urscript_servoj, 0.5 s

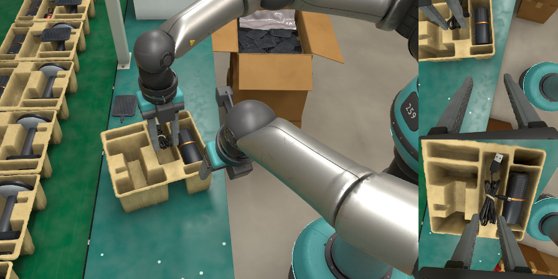R joints 99 14 -107 57 -74 82 113, 529 -65 135, 1 1 -100, -95 -31 -1, 30. L joints 116 39 -118 107 -69 50 -13, 424 39 173, 13 -38 -91, -95 -31 -1, 52. Torso joints 164. Camera 466 472 759, -3 -65 -76, -100 5 0
servoj([1.7237, 0.2360, -1.8715, 0.9880, -1.2977, 1.4265, 1.9670]) # right
rq_move(159) # right
servoj([2.0186, 0.6743, -2.0607, 1.8721, -1.2032, 0.8781, -0.2247]) # left
rq_move(88) # left
set_torso([0.164])

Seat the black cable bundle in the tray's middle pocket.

servoj([1.6676, 0.2430, -1.8899, 0.9878, -1.3270, 1.3691, 1.9641]) # right
rq_move(178) # right
